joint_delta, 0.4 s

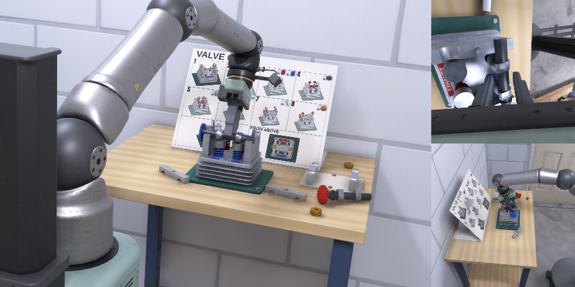R joints 6 54 -9 56 2 95 76, 615 -119 124, -43 0 -90, -90 -1 43, 30. Torso joints 518. Camera -808 -460 545, 92 24 -29, 28 -96 8

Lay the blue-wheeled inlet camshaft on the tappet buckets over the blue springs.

R500546497428493579502500
